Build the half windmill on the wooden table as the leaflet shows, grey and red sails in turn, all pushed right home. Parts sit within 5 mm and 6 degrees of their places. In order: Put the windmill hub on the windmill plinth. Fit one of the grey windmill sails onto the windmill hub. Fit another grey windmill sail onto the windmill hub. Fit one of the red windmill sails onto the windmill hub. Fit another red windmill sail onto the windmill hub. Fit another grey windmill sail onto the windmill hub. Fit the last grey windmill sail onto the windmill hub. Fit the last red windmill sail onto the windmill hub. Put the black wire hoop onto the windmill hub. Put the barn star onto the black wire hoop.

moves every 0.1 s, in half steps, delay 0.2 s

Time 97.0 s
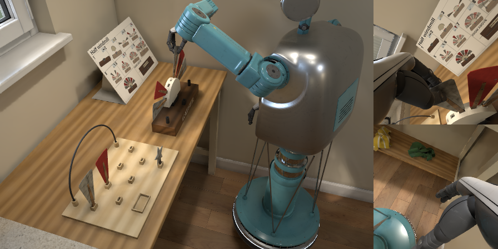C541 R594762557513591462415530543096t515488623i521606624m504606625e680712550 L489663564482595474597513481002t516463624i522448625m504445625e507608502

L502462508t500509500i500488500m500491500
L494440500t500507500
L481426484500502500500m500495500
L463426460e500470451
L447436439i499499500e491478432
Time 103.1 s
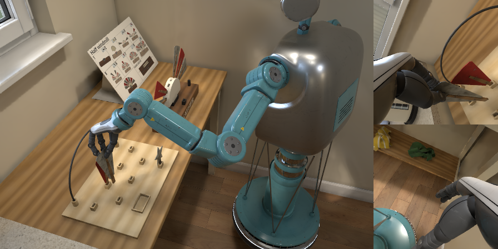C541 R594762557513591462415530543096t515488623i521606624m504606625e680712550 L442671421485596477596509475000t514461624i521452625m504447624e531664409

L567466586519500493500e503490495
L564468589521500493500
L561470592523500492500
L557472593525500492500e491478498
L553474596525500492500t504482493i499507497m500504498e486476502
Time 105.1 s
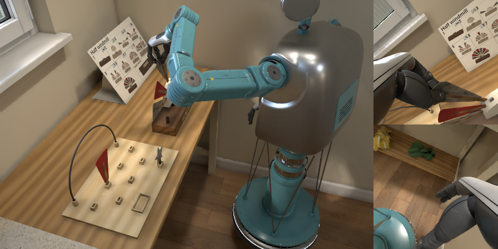C541 R594762557513591462415530543096t515488623i521606624m504606625e680712550 L475651520496599512597506478000t514461624i520452625m504447624e501627439

hold
hold
L499502502500498498500
L499506502499494496500t504481493i500506497m501505497
L499508504499492494500
L499508504499490494500
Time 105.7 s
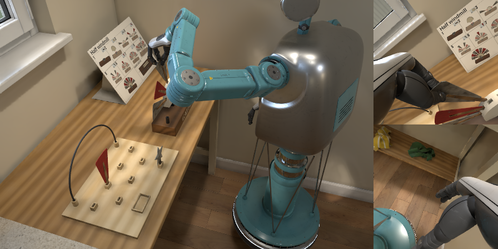C541 R594762557513591462415530543096t515488623i521606624m504606625e680712550 L475653521496599512598506479000t514461624i520452625m504447624e500627439

L499508504499490494500
L500508506499490494500
L500512506497492495500
L500514506
L501514506
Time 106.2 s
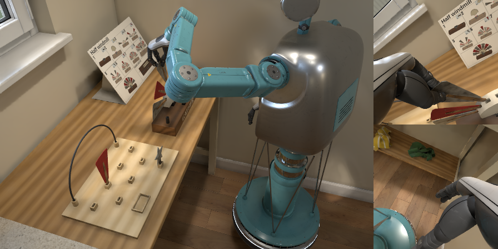C541 R594762557513591462415530543096t515488623i521606624m504606625e680712550 L475656522501600509599500488000t514461624i520452625m505448624e499626443

L503512505
L501508504
hold
L500500500
hold
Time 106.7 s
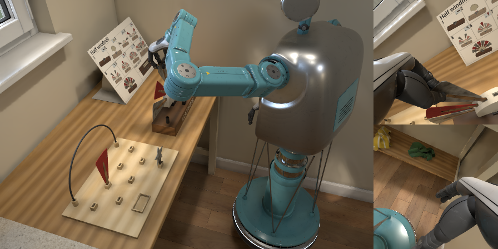C541 R594762557513591462415530543096t515488623i521606624m504606625e680712550 L475658523501600509599500489000t514461624i520452625m505448624e499626444

L500500500
L501508504
L504518507
L504522509
L502520510
L501512506t504481493i500505498
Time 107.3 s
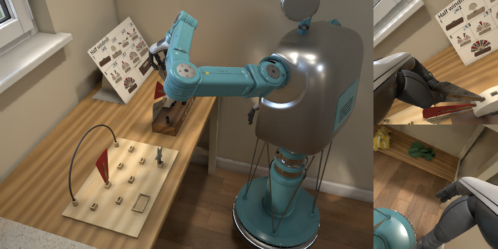C541 R594762557513591462415530543096t515488623i521606624m504606625e680712550 L476661524501600509599500489000t514461624i520452625m505448624e498627445

hold
hold
L500506502
L501510504
hold
L501508504
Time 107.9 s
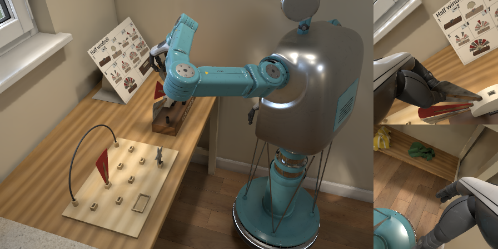C541 R594762557513591462415530543096t515488623i521606624m504606625e680712550 L476663525501600509599500489000t514461624i521451625m505447624e498627445

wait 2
L500506502498500499500t504485495i500504499m500504498
L500504502496500499500t501495499i500501500m500501500
Lt500501500i500499500m500499500
L500504502t500502500
Lt500502500i500498501m500498500
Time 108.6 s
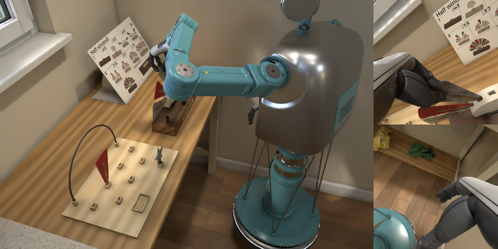C541 R594762557513591462415530543096t515488623i521606624m504606625e680712550 L476663525501600508599500489000t514461625i521450625m505447624e497627446

L500496500t501501499i500496501m500497500
L499482496t501504499i500490501m500494500
L496464491t501510500i500480500m500489501e507484494
L487446474499502502500t501508500i500483500
L478436456497504503500t500504500i500491499m500495501
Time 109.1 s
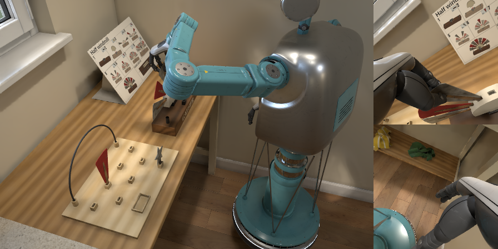C541 R594762557513591462415530543096t515488623i521606624m504606625e680712550 L476661525501600507599500489008t514466624i521446626m505442624e498625446

L463450435495508505500i500499500
L450472418493510506500t500499500
L445490405493510506500i500501500
L446502400495508503500
L449510399497504503500
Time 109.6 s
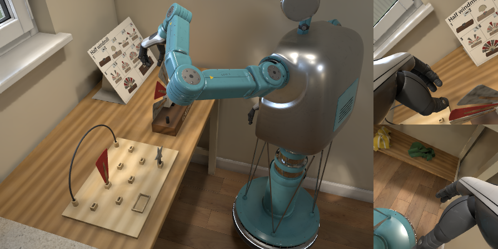C541 R594762557513591462415530543096t515488623i521606624m504606625e680712550 L467649509498600504598503483023t515472624i521434626m505435625e503630434

L451518399
L453522398
L456526400500498500500
L456528400
L456530400502498500500e532538471
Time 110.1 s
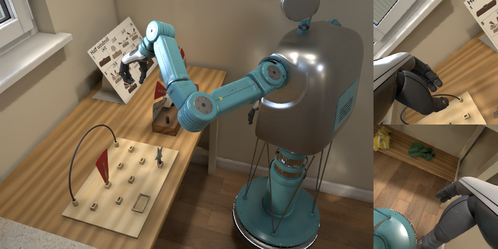C541 R594762557513591462415530543096t515488623i521606624m504606625e680712550 L453653482497600502598504480022t515472624i521434625m505435625e512642420

L458532399e529538478
L458534399e524530481
L458534401499502502500e523522484
L460540401497502503500e521522486
L463542402497504503500e514516490
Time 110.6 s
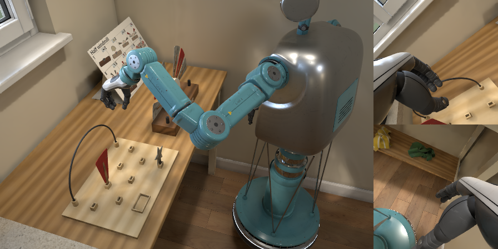C541 R594762557513591462415530543096t515488623i521606624m504606625e680712550 L441661455497600503598503481022t515472624i521434625m505435625e519651414

L464544408495504503500e513512493
L469548419495504503500e509512496
L475550436
L486542462499502502500
L494530485
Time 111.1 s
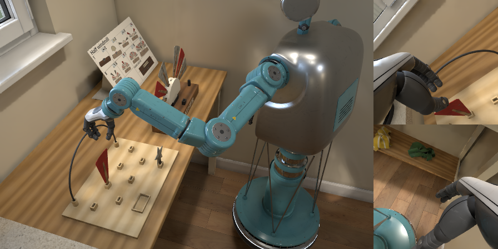C541 R594762557513591462415530543096t515488623i521606624m504606625e680712550 L432673431495600500597505477022t515472624i521434625m505435625e522654412

L499516496
hold
hold
hold
L498512500t500496500i500505500m500505500
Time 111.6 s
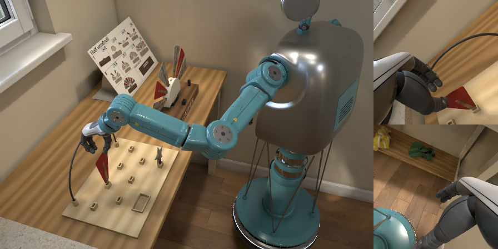C541 R594762557513591462415530543096t515488623i521606624m504606625e680712550 L431679428494600500597506476022t515472624i521434625m505435625e523655411

L498526500502500500500
L500540500t500496500i500505500m500505500
L500546500t500496500i500505500m500505500
L500540500t500496500i500505500m500505500
L500526500t500496500i500505500m500505500
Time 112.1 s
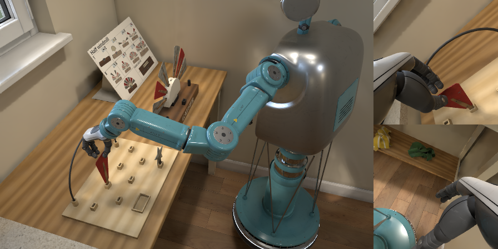C541 R594762557513591462415530543096t515488623i521606624m504606625e680712550 L431686428495600501597505476011t515467624i521441626m505441625e525657411

L500512500t500496500i500506500m500505500
Lt500496500i500506500m500505500
Lt500496500
Lt500499500i500502499m500501500
Lt501494498i500505498m500502499
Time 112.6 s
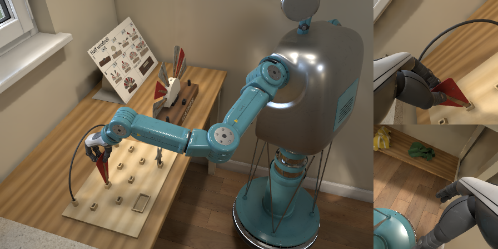C541 R594762557513591462415530543096t515488623i521606624m504606625e680712550 L430690428494600501597506476000t515462625i521448626m505448626e526657410

L500498500t501487495i499508496m500504497
L500484500t502483493i499511495m500505496e497504503
L503464505m500505497
L519448524m500506498
L537442546
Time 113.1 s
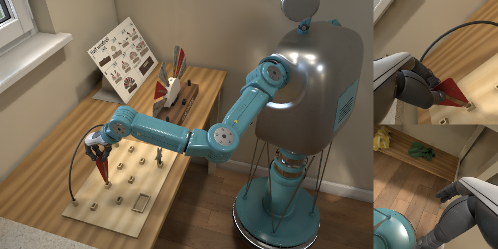C541 R594762557513591462415530543096t515488623i521606624m504606625e680712550 L431686428494600501597506476000t515460624i521450625m504448625e525657411

L554446565
L563456575502500500500e515512494
L565462583e508512498
L564462587502500500500e502504500
L563464591500500500500e494494501
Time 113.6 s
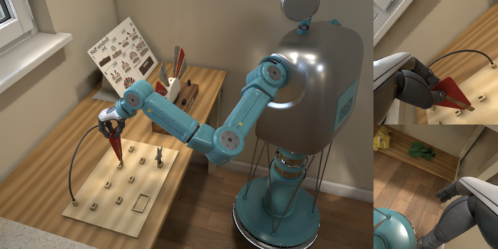C541 R594762557513591462415530543096t515488623i521606624m504606625e680712550 L444673445494600501597507477000t515460624i522450625m504449625e528659409

L561464594e483484506
L559464594e474476511
L557464593e465470517
L557464593
L557466595
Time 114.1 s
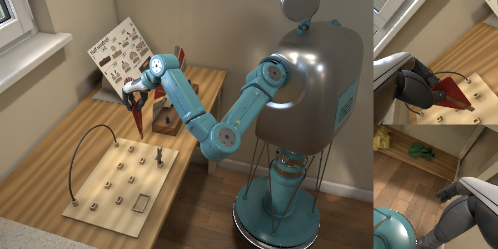C541 R594762557513591462415530543096t515488623i521606624m504606625e680712550 L461663469493600501597507477000t515460624i522450625m504449625e523654411

L555466595
L553466596
L552466596
L550466597
L546466600e453422576
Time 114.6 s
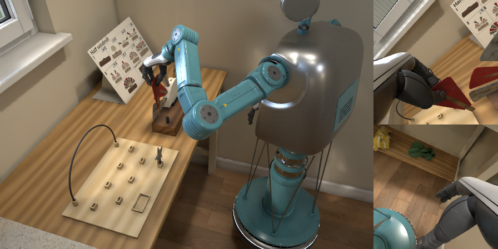C541 R594762557513591462415530543096t515488623i521606624m504606625e680712550 L477653497493600501597507477000t515460624i522450625m504449625e510639422

L542466601e462418584
L537466602
L529470606502500501500
L511474609
L494480607
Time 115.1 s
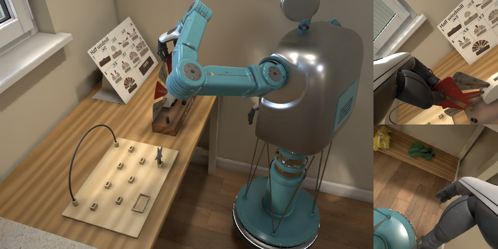C541 R594762557513591462415530543096t515488623i521606624m504606625e680712550 L486645522493600501597507477000t515460624i522450625m504449625e500619446

L481494596
L477510578e495486567
L481522548e497494538
L490524519t501485494m501506496
L497516503
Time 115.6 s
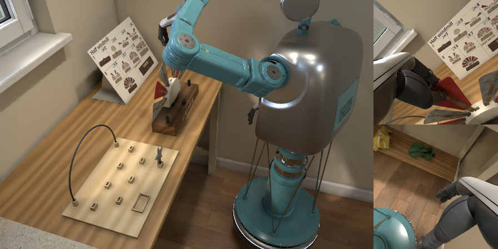C541 R594762557513591462415530543096t515488623i521606624m504606625e680712550 L483645544493600501597507477000t515460624i522450625m504449625e498612467

hold
hold
hold
L500506498500504502500
L501514496500508502500
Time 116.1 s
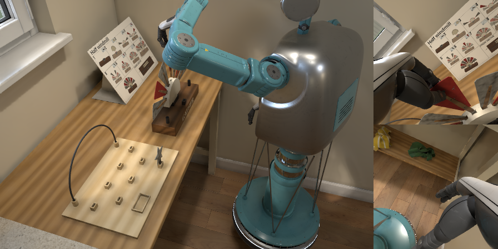C541 R594762557513591462415530543096t515488623i521606624m504606625e680712550 L482647545493600502597508477000t515460624i522450625m505449625e497613467

L501518496499508502500
L500520498500506502500
L500522500
L500522498
L500522498
